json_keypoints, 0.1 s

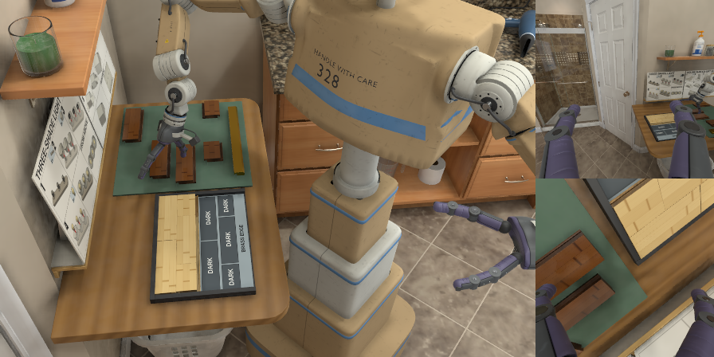R 326 -432 76, 38 -4 -93, 91 21 36, 126, tips 0 -97 130, 0 97 132. L 371 377 467, 65 -76 -7, -76 -65 2, 126, tips 0 75 146, 0 -74 147. Base. Camera 952 498 1119, -54 -46 -71, -66 75 1
{"right": {"points": [280.8, -427.0, 187.3, 259.6, -447.6, 49.9, 392.3, -416.5, 102.5], "thumb": [0.0, -97.4, 129.5], "index": [0.0, 97.3, 131.8]}, "left": {"points": [293.2, 467.7, 475.4, 315.2, 329.1, 468.7, 426.4, 423.9, 465.3], "thumb": [0.0, 74.6, 146.0], "index": [0.0, -74.1, 146.5]}, "base": [0.0, 0.0, 0.000]}

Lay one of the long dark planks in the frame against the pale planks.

{"right": {"points": [254.4, -463.7, 184.4, 233.7, -501.3, 50.6, 362.8, -450.2, 96.0], "thumb": [0.0, -98.1, 129.7], "index": [0.0, 97.9, 131.3]}, "left": {"points": [292.9, 467.3, 475.6, 315.0, 328.8, 468.8, 426.0, 423.6, 465.6]}}
